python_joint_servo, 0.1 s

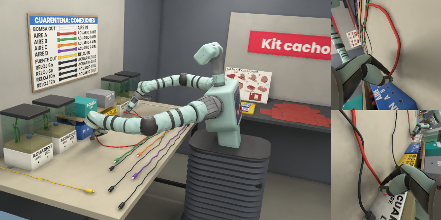R joints 91 51 -79 76 103 -49 -40, 684 -132 851, 50 -21 -84, 9 98 -19, 0, tips 13 31 104, 13 47 105, 5 37 53. L joints 67 63 -48 59 151 -81 -125, 660 311 850, 69 -31 -65, 53 83 17, 0, tips 12 -31 104, 13 -47 106, 6 -38 54. Torso joints 163. Base. Camera -144 1646 1501, 29 -91 -30, -94 -32 7
right.servo_j([1.594, 0.887, -1.376, 1.330, 1.796, -0.857, -0.694])
right.gripper.move(0.000)
right.move_thumb(0.013, 0.031, 0.104)
right.move_index(0.013, 0.047, 0.105)
right.move_middle(0.005, 0.037, 0.053)
left.servo_j([1.166, 1.096, -0.845, 1.026, 2.642, -1.410, -2.177])
left.gripper.move(0.000)
left.move_thumb(0.012, -0.031, 0.104)
left.move_index(0.013, -0.047, 0.106)
left.move_middle(0.006, -0.038, 0.054)
torso.move(0.163)
base.move(0.000, 0.000, 0.000)

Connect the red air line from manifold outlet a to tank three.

right.servo_j([1.593, 0.879, -1.372, 1.311, 1.803, -0.859, -0.708])
right.move_thumb(0.014, 0.046, 0.099)
right.move_index(0.015, 0.033, 0.099)
left.servo_j([1.167, 1.093, -0.845, 1.021, 2.643, -1.412, -2.178])
left.move_thumb(0.013, -0.038, 0.102)
left.move_index(0.015, -0.040, 0.104)
